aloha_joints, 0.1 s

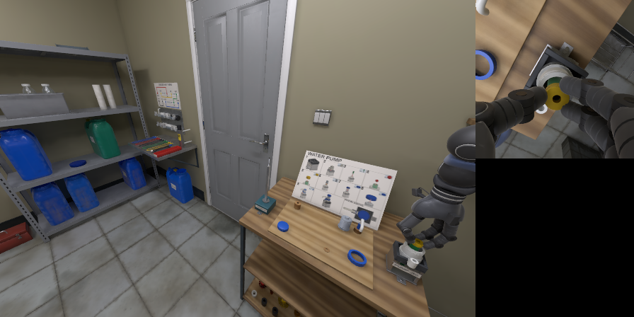R joints 120 31 -120 100 -72 19 -143, 800 -186 162, 4 -3 -100, 48 -88 4, 13, tips 0 -20 176, 15 14 178, -15 18 178. Torso joints 572. Base. Camera 128 53 641, 70 57 -42, 63 -78 -1
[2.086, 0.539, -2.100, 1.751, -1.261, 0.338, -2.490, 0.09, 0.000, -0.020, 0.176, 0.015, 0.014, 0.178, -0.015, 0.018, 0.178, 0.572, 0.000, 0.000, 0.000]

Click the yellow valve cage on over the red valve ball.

[2.073, 0.540, -2.104, 1.749, -1.255, 0.329, -2.490, 0.00, 0.000, 0.012, 0.159, 0.015, -0.009, 0.167, -0.015, -0.011, 0.165, 0.572, 0.000, 0.000, 0.000]
